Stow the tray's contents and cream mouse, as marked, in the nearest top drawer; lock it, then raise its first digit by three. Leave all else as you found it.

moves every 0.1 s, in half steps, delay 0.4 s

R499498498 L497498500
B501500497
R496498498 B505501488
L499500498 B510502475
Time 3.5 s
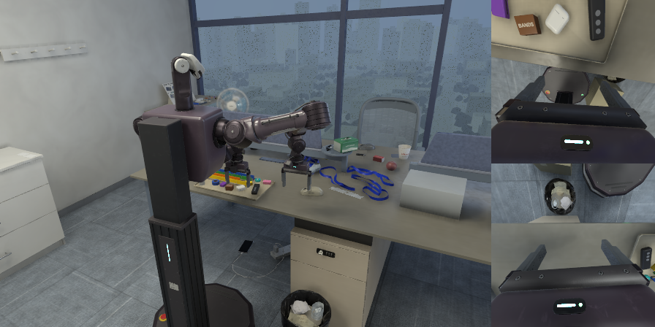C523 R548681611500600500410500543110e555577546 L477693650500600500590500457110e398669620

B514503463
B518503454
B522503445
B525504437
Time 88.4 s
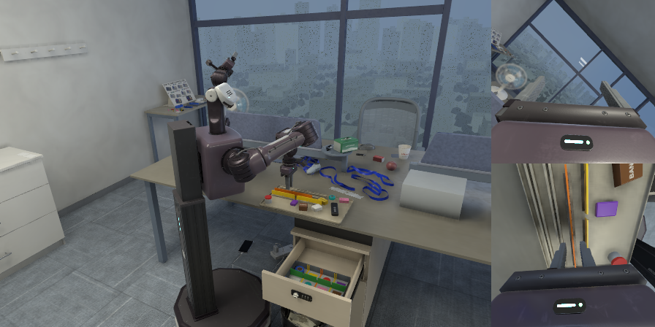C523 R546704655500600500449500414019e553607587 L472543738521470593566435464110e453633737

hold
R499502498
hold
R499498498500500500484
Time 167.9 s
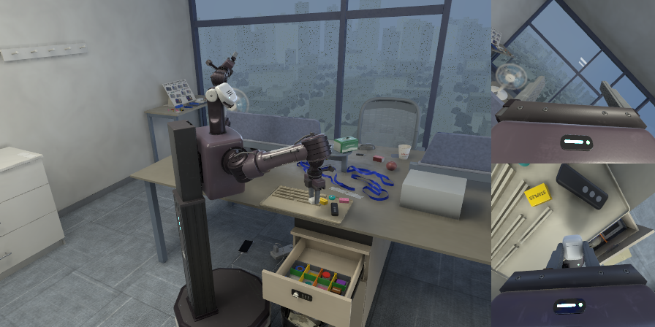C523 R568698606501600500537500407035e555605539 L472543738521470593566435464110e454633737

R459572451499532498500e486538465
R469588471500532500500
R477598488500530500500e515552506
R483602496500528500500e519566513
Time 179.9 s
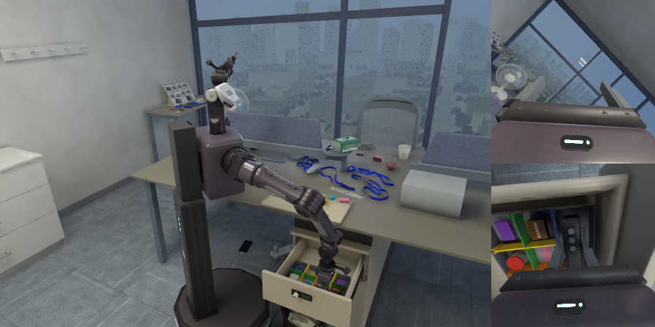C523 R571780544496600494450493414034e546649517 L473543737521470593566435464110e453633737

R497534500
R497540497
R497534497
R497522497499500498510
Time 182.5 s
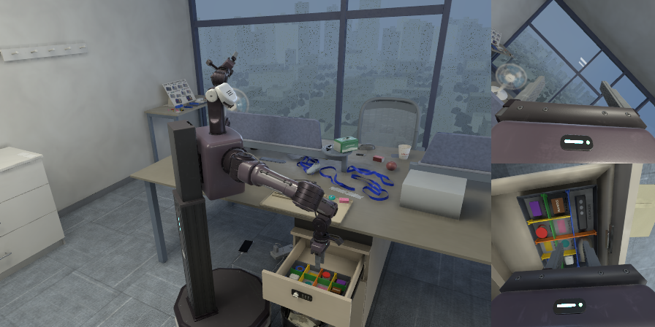C523 R567751560498600494445494417038e543639510 L473543737521470593566435464110e453633737

R474402544e514470514 Le500500500
R478406549e524456529
R489412559500504500500e533436546
R501420570500506500507e537424560
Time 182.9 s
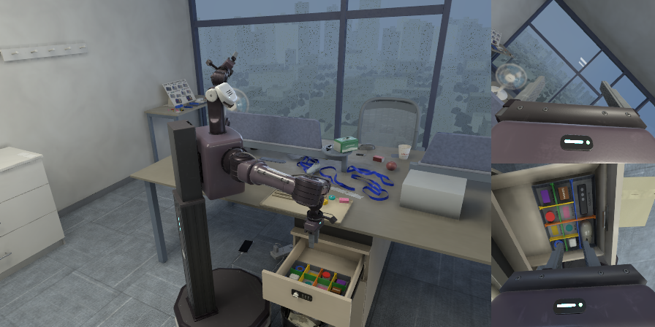C523 R561730569498600495443495418038e542633509 L473543737521470593566435464110e453633737

R515434581500510500500e538422577
R527448586502514499500e532426585
R541464591503516500500e527436592
R550478591504516499500e522454593
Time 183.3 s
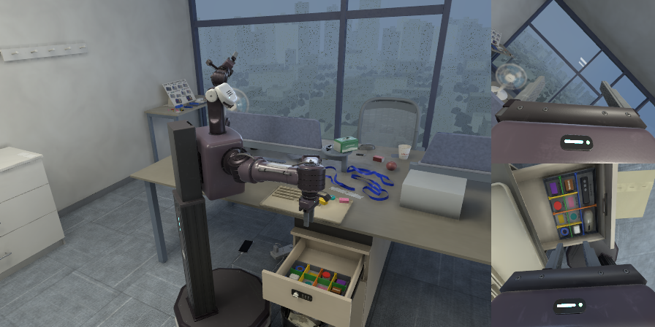C523 R558709582498600496441495419038e546623514 L473543737521470593566435464110e453633737

R554488590503516497500e522480593
R557494588503514497500e521498594
R555496589503514497500e517504593
R554496588503514497500e511508592
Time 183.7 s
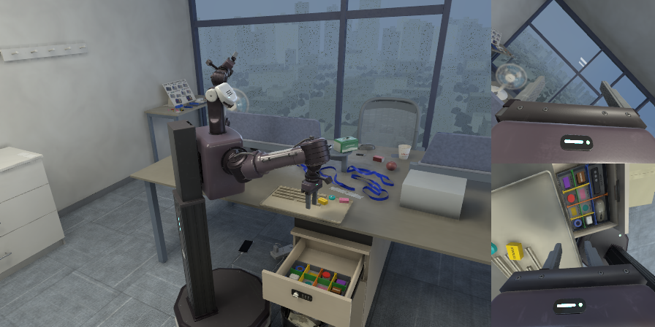C523 R564700599498600496434496425045e553606532 L472543737521470593566435464110e453633737

R546502571503512497500e505512579
R535508552503510497500
R520514527
R509518511
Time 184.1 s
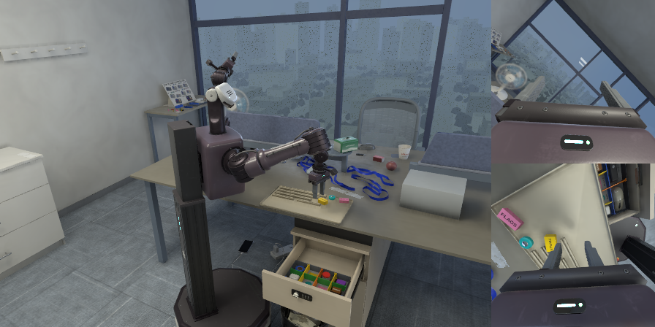C523 R578698622499600498424498435045e557604553 L473543737521470593566435464110e453633737

R503512500
hold
hold
hold
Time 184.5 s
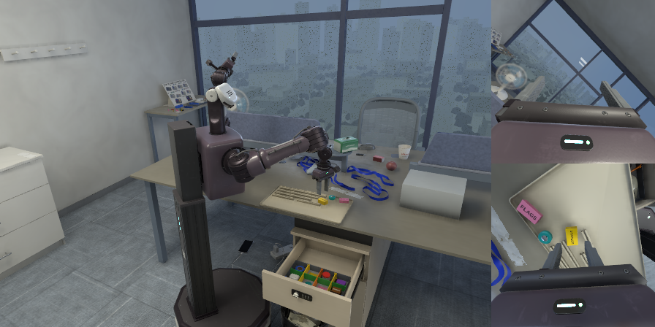C523 R584700632500600499421499439045e558606566 L472543738521470593566435464110e453633737

hold
R497508497
R499520496500502500497
R501536494
R502542496
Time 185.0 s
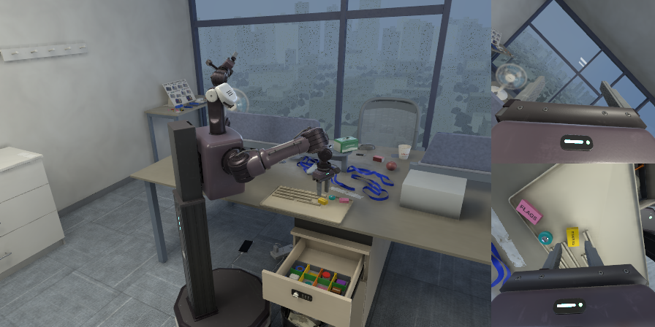C523 R585701633500600500421500439045e558607567 L472543738521470593566435464110e453633737

R500536497
R497524497502500499497
R497512497
hold
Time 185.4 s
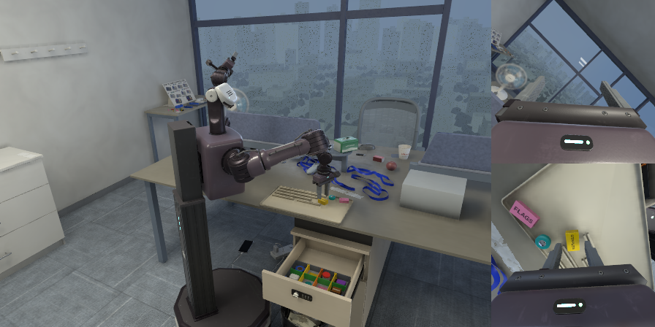C523 R585707632500600499420500440042e559610567 L472543738521470593566435464110e453633737

hold
R499498498500500500497
hold
R499498498500500500497
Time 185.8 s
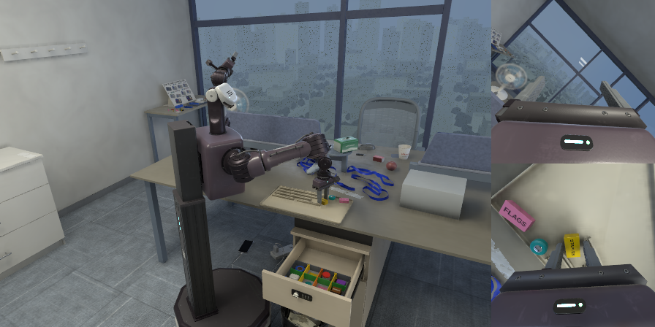C523 R585712632500600500420500440039e560613568 L472543738521470593566435464110e453633737

hold
R499500496500500500497
hold
R499498498500500500497
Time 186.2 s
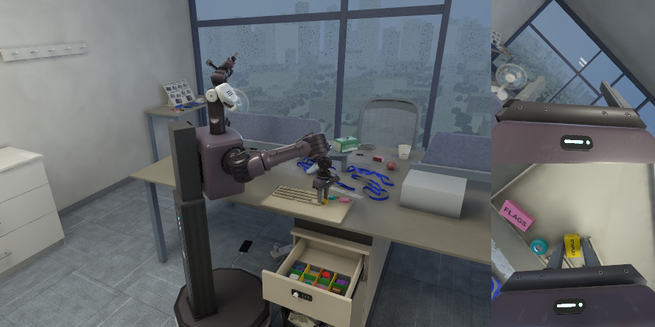C523 R585712632500600500420500440036e560613568 L472543738521470593566435464110e453633737

R499498498
R499498498500500500497
hold
R499498498500500500497
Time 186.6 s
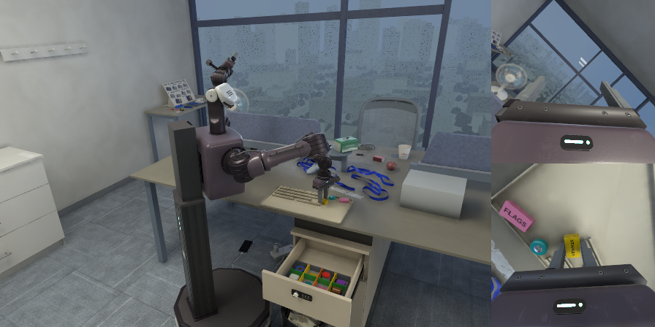C523 R585712632500600500420500440030e560613568 L472543738521470593566435464110e453633737

hold
R497500497500500500497
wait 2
R500498497
hold
R499492498
R499482498
R499462498
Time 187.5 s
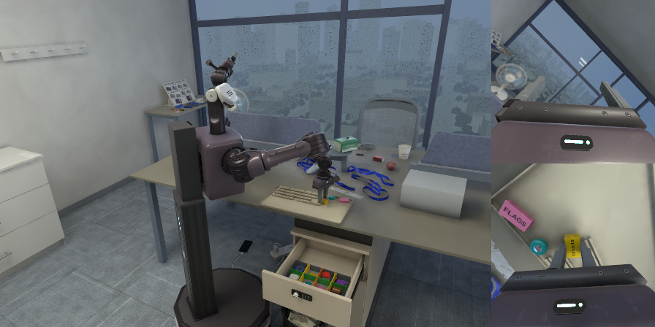C523 R585712632500600499420500440027e560613568 L472543738521470593566435464110e453633737

R497438497
R491434479502498499500e491460474
R475450448
R462474423502496499500
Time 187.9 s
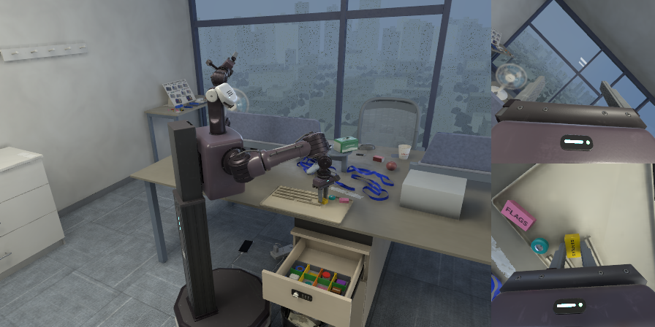C523 R585711632500600499420500440027e559612568 L472543738521470593566435464110e453633737

R457492411503494500500
R456502406501494502500
R453504406500494500500
R453504409500494500500e472504409
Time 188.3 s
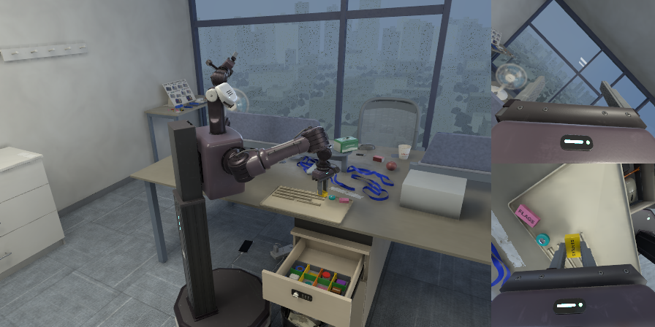C523 R582698627501600500421501439027e558605560 L472543738521470593566434464110e453633737

R453506409500494500500
R456516409502494499500
R459530412502494499500
R463550424500492500500
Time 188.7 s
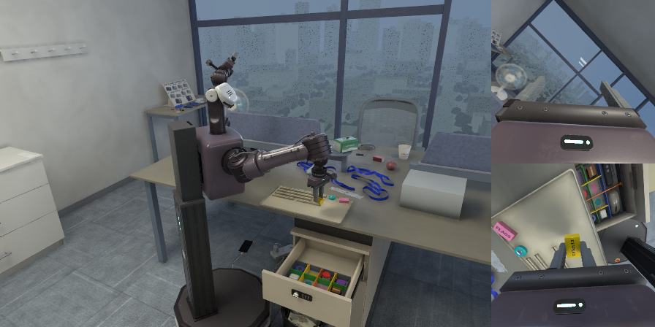C523 R573698607501600501424502435027e555605538 L473543737521470593566435464110e453633737

R469570437502490499500
R477584457502490499500
R487592475500490497500e496556483
R495598488502490496500e506562498
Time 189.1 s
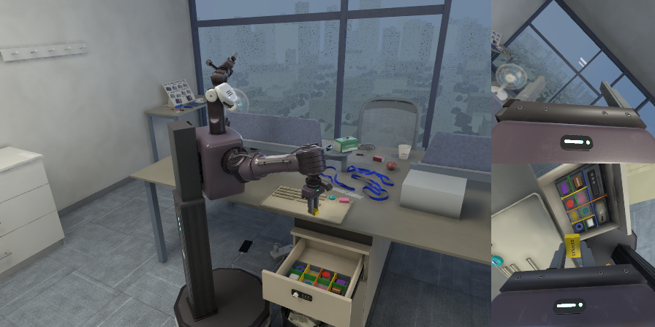C523 R563702587502600503427503432027e546611517 L472543737521470593566435464110e453633737

R500600497503490497500e512554508 Le502502499
R503600503503490497500e518546519 Le502502499
R502600506503492497500
R504598507503492497500
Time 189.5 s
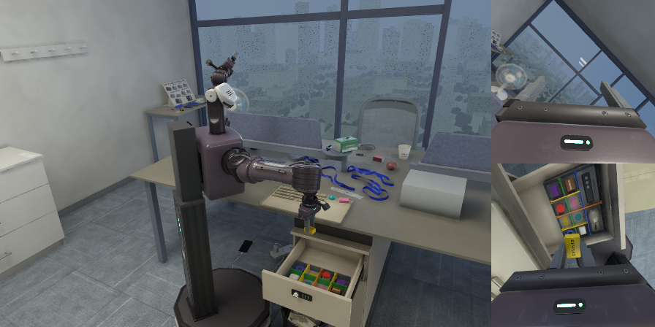C523 R558720577503600504433505426027e541622508 L472543737521470593566435464110e453633737

R506598511503490497500e522550536
R512594518503488497500e523554543
R521588532503488497500
R525580539503488497500
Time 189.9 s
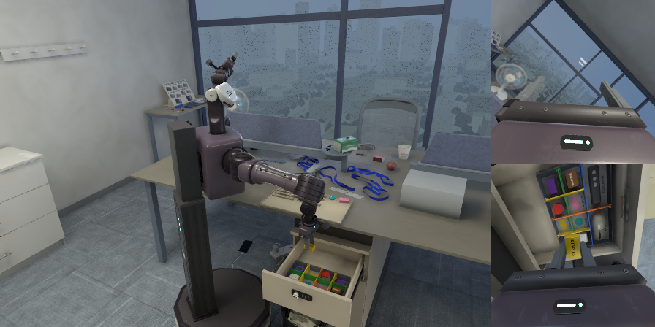C523 R559743577504600506438507422027e545633512 L473543737521470593566435464110e454633737

R520570533503490497500
R513552523
R505534512502498499500
R501518504
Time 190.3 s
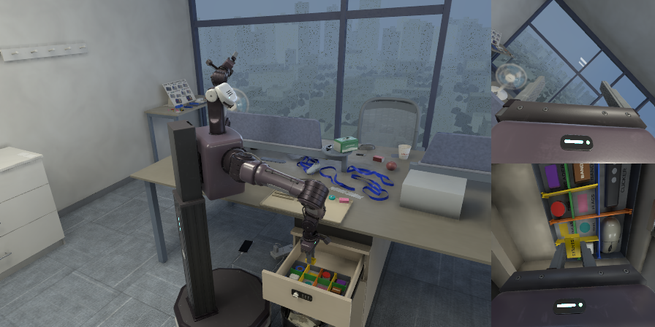C523 R562765581505600508445509417027e550644522 L473543737521470593566435464110e454633737

R500506500
hold
hold
R500508500
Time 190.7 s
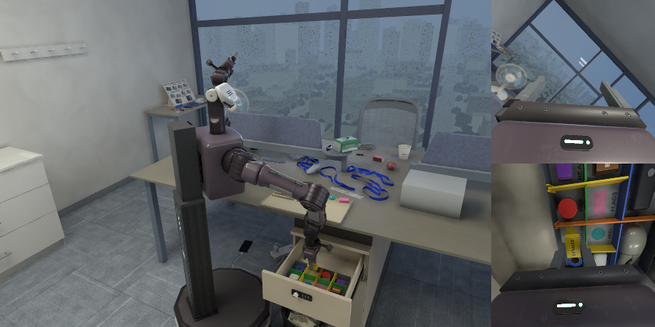C523 R565778587505599509449510414027e553652531 L473543737521470593566435464110e454633737

R501522502500500497500
R503534503
R503540503
R501534504
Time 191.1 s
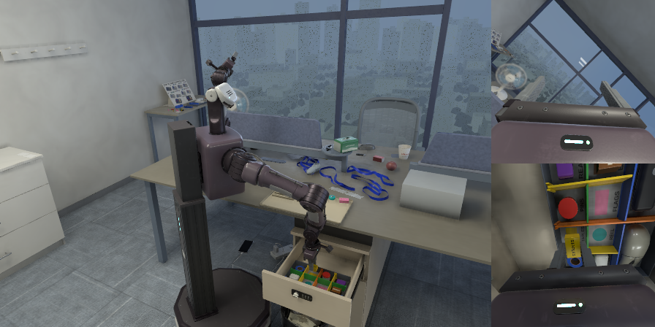C523 R565779587505599509449511414027e553652531 L472543737521470593566435464110e454633737

R498524501500500500507e501514520
hold
hold
R500498500
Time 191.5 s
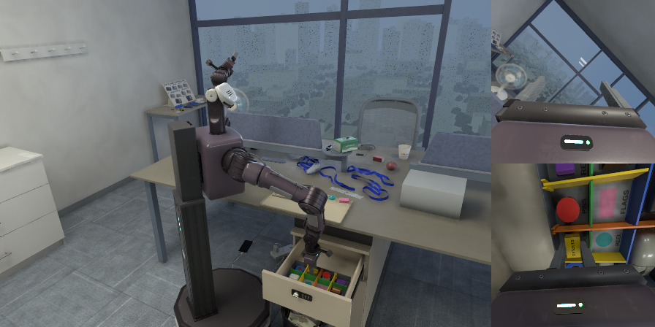C523 R566787587506599509450511414027e553657535 L473543737521470593566435464110e454633737

hold
hold
hold
hold
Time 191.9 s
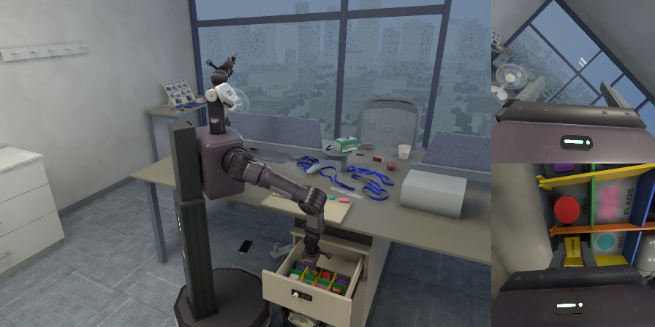C523 R566789588506599509450511414034e553659537 L472543737521470593566435464110e454633737

R497488497
R496472495
R496448495
R497426490
R494414471498496501500
R489410455497490503500e488438442
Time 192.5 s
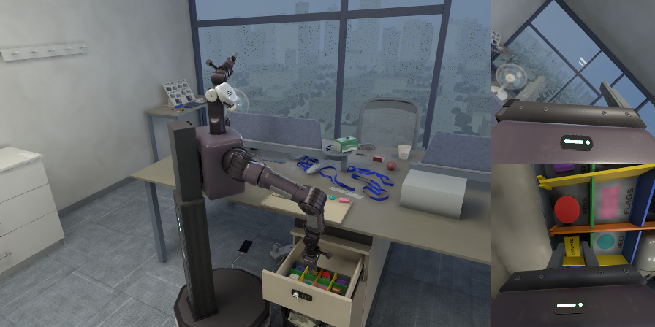C523 R566788588506599509450511414034e553658537 L473543737521470593566435464110e454633737

R486406455497488503500
R484404462497490503500
R482402478497494503500
R480398498
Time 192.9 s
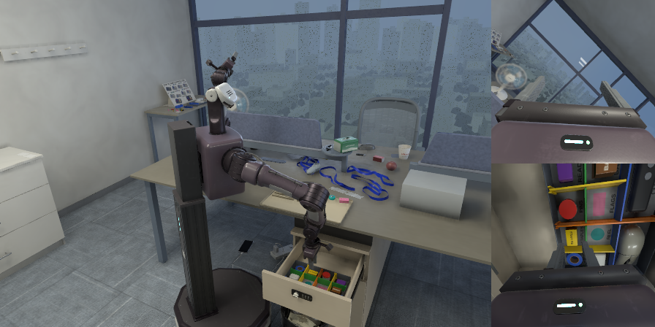C523 R565776586507599509450511414034e552649527 L472543737521470593566435464110e454633737

R481396508
R482396510e486464480
R483396511
R485396513
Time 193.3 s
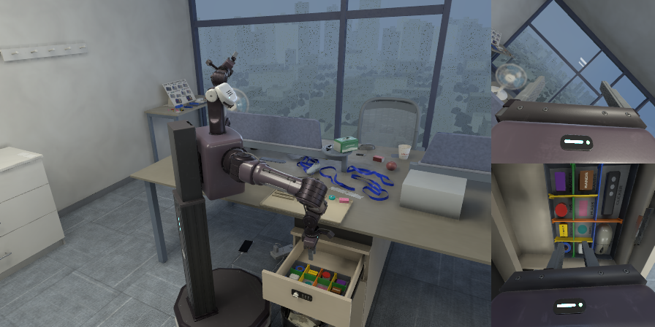C523 R562752577504600507457509410034e546637514 L472543737521470593566435464110e454633737

R493398519
R503400529500500500508
R523412543498496501500e530452540
R540428555497492503500e542432564
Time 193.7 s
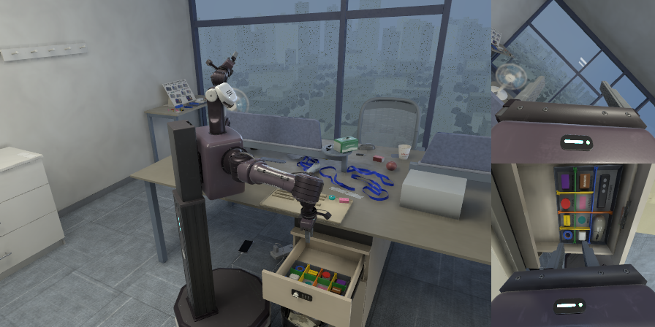C523 R558729579504600507457509410034e542629508 L473543737521470593566435464110e454633737

R557446562496492501500e545436577
R568466566496490501500e543444586
R575482568497490503500e538454593
R579490567498490501500e533472590
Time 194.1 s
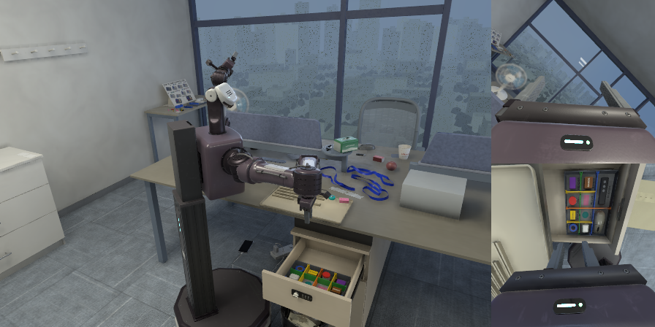C523 R558709584505600507457509410034e544622511 L472543737521470593566435464110e454633737

R578494566497492500500e530488592
R578498566497492500500e526494598
R578496566498490501500
R578496566498490501500
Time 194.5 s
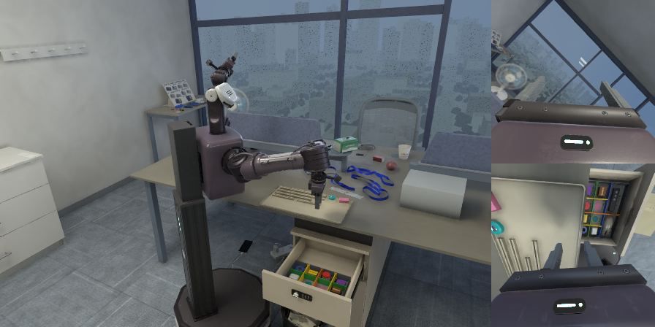C523 R574699600502600504465505407042e553609530 L472543737521470593566435464110e454633737

R579496564499492498500
R577498561499492498500
R562502550499494498500
R546508537499496498500
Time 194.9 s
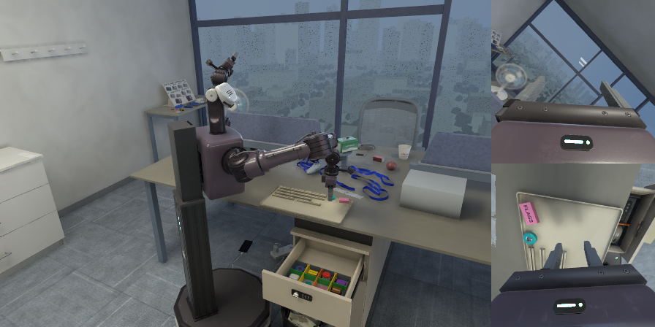C523 R590698614501600502471503404042e558607551 L473543737521470593566435464110e454633737

R527514520
R509518505
R503512497
hold
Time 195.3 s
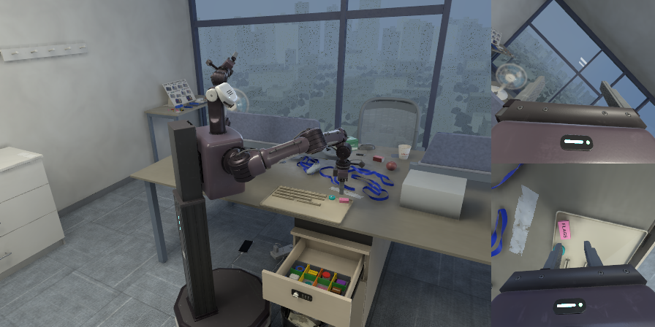C523 R608698630500600500478500403042e558611576 L472543738521470593566435464110e454633737

R497498497500498500500
hold
hold
hold
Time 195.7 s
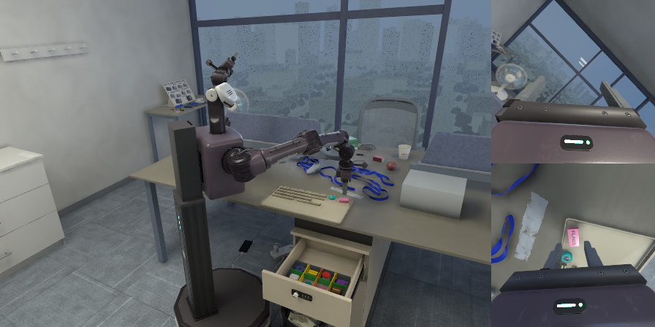C523 R612702633500600500478500402042e557615583 L472543737521470593566435464110e454633737

hold
R498500494
hold
hold
hold
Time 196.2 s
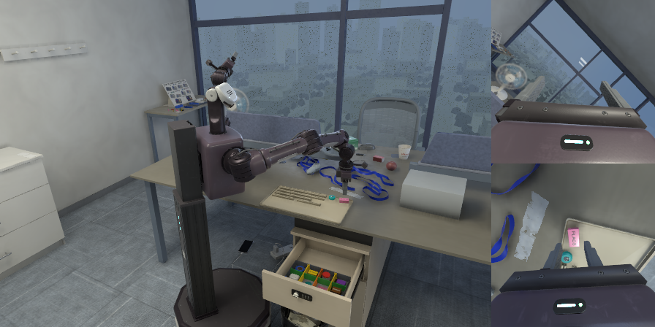C523 R612701633500600500479500402042e557615584 L472543738521470593566435464110e454633737

R496508495
R496520495500502500497
R498534494
R498544494502502499500
R499538496
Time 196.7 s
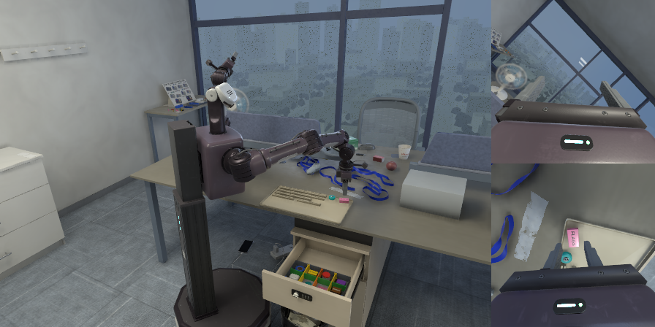C523 R612702633500600500479500402042e557615583 L472543738521470593566435464110e454633737

R499524496500500500497
R497510497500500500500
hold
hold
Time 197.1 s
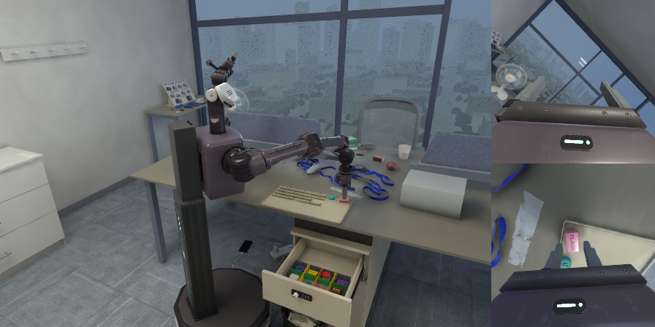C523 R612707632500600500478500402041e558619583 L472543738521470593566435464110e454633737

R497498497500500500497
hold
R497498497500500500497
hold
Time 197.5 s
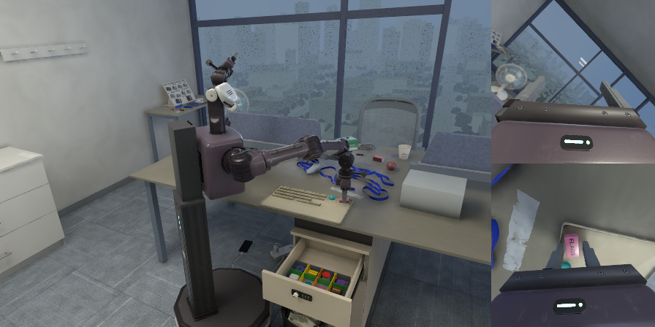C523 R612712632500600500478500403036e558621583 L472543738521470593566435464110e454633737

R497498497500500500497
hold
R497500497500500500497
hold
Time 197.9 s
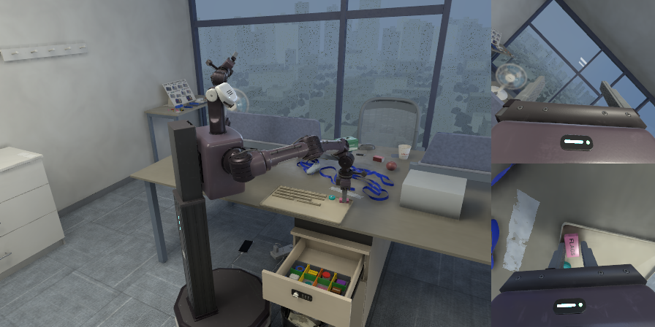C523 R612712632500600500478500403030e558621583 L472543738521470593566435464110e454633737

R497500497500500500497
hold
hold
hold
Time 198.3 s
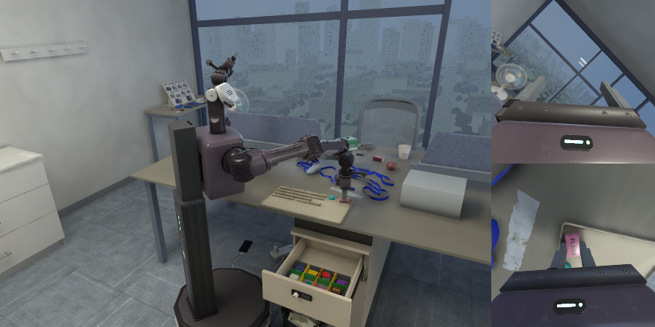C523 R612712632500600500478500403026e558621583 L472543738521470593566435464110e454633737

R497488497
R497470497
R497444497
R493428488
R473442458500502500500e505450437
R453468427500504500500e509454394
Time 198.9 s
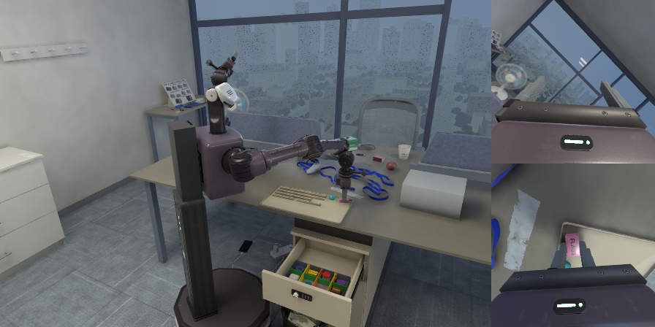C523 R612710632500600500478500403025e558621583 L473543738521470593566435464110e454633737

R442486411501504502500
R439498408501504502500
R439504408500504500500
R439504410500504500500
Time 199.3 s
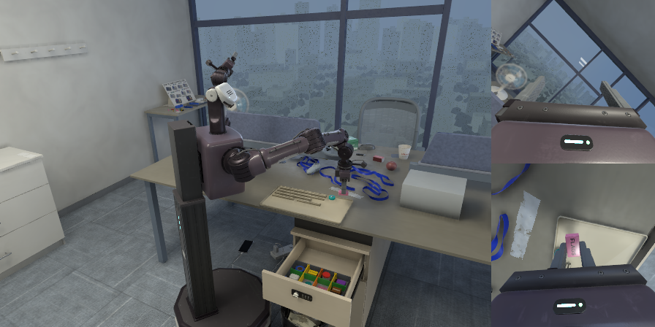C523 R608698626501600500477500403025e558611576 L472543738521470593566434464110e454633737

R439502410
R439504408498504501500e469504406
R439512408e464510413
R442522411500504503500e460522414
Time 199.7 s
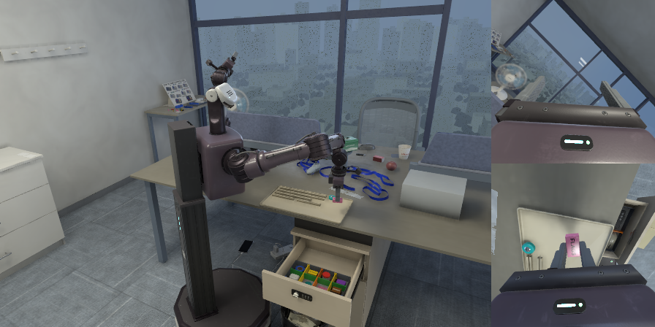C523 R595698606501600500474501404025e558607548 L472543737521470593566435464110e454633737

R448540418501506502500e460534424
R454558426500506500500
R464576441498508501500
R477592457498510501500
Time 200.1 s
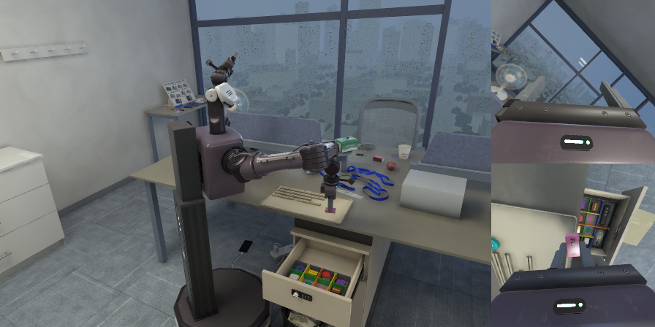C523 R582700586501600500471500404025e551609525 L472543737521470593566435464110e454633737

R487600472500508500500e501550492
R494604484500508500500e510560502
R498606488500508500500e516552513
R501604492500508497500e521544522 Le502502499
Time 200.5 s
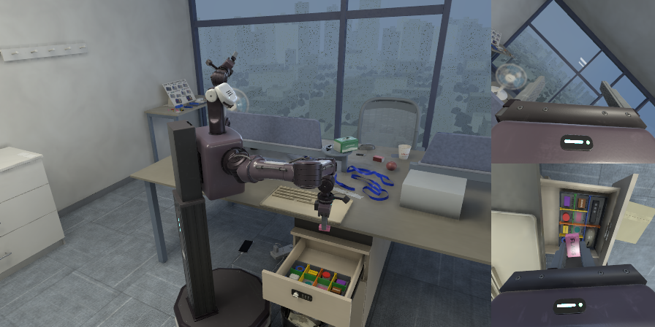C523 R573715571500600500465500406025e543617510 L472543737521470593566435464110e454633737

R502602493500508497500e518548524
R499604493502508499500
R497606490500510500500
R495602488500510500500
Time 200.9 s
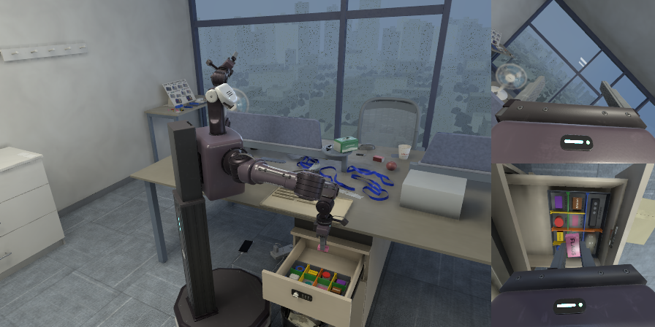C523 R573739567500600500460500409025e544629511 L473543737521470593567435464110e454633737

R494590489502510499500
R494574489502508499500
R496554493
R497532497
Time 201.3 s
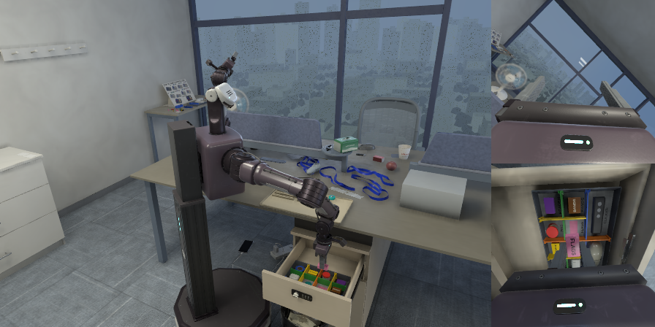C523 R573763565500600499453499412025e548639517 L472543737521470593566435464110e454633737

R498514501
hold
hold
R499498498
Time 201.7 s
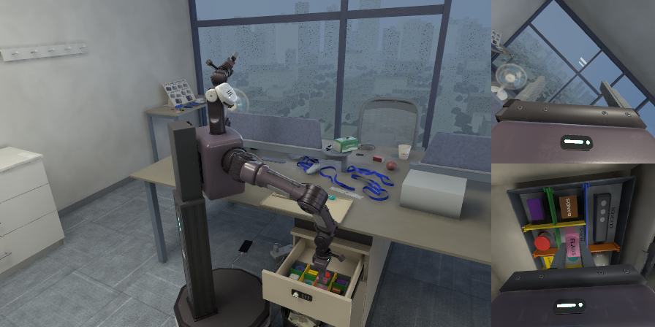C523 R572778563500600500449500414025e550648522 L473543737521470593566435464110e454633737

hold
hold
R498498501
R500498503
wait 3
